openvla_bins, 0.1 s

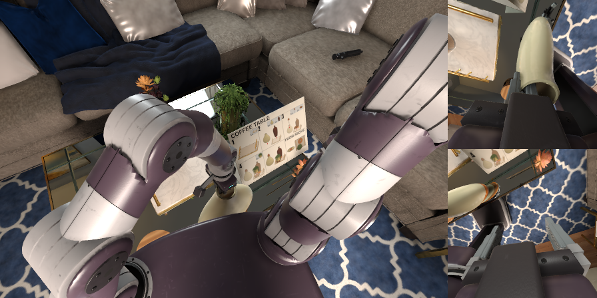R 312 39 625, 0 54 84, 95 -25 16, 94. L -11 129 723, -2 52 85, 61 68 -40, 12. Base. Camera 979, 0 -53 -85

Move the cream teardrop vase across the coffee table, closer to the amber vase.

128 128 128 128 128 128 255 125 123 118 129 129 130 0 128 128 128
